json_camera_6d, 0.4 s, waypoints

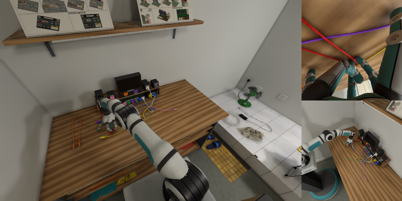R -326 237 998, 13 89 44, 42 35 -84, 28, tips 0 28 100, 112 -37 129, 12 15 148, -12 15 148, -111 -36 129. Base. Camera 866, 0 -73 -68
{"arm": {"position": [-0.326, 0.237, 0.998], "rotation": [0.899, -0.296, 0.323, 0.417, 0.353, -0.837], "gripper": 0.028, "thumb": [0.000, 0.028, 0.100], "index": [0.112, -0.037, 0.129], "middle": [0.012, 0.015, 0.148], "ring": [-0.012, 0.015, 0.148], "little": [-0.111, -0.036, 0.129]}, "base": [0.000, 0.000, 0.000]}

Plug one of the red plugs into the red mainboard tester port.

{"arm": {"position": [-0.326, 0.237, 0.998], "rotation": [0.899, -0.296, 0.323, 0.417, 0.354, -0.837], "gripper": 0.011, "thumb": [0.000, 0.028, 0.099], "index": [0.112, -0.037, 0.129], "middle": [0.006, 0.010, 0.146], "ring": [-0.005, 0.010, 0.146], "little": [-0.112, -0.037, 0.129]}, "base": [0.000, 0.000, 0.000]}
